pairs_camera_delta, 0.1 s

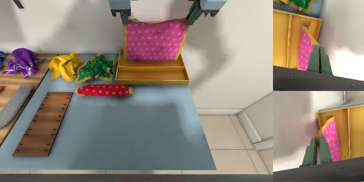R 176 -235 372, -1 14 99, 0 99 -14, 8. L -37 -233 367, 1 13 99, -1 -99 13, 1. Base. Head 0 54. Camera 371, 0 -58 -81

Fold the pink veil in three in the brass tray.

R: position x=+0 y=+0 z=+0 grip=-4 | L: position x=+0 y=+0 z=+0 grip=-1 | base forward=+0 left=+0 turn_left=+0.0
